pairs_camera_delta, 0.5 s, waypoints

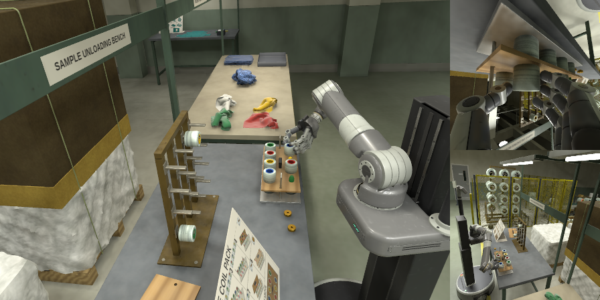R 329 -28 1578, -70 70 -14, 52 37 -77, 54, tips 0 -37 176, 30 37 178, 0 40 179, -30 28 176. Base. Camera 902, -5 -87 -50

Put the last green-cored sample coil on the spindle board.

position x=-40 y=-38 z=-76 rotation rx=+0.1 ry=-0.2 rz=-0.1 grip=+13 thumb thumb_x=+0 thumb_y=-9 thumb_z=+0 index index_x=+0 index_y=+7 index_z=+0 middle middle_x=+0 middle_y=+4 middle_z=-1 ring ring_x=+0 ring_y=+15 ring_z=+1 | base forward=+0 left=+0 turn_left=+0.0
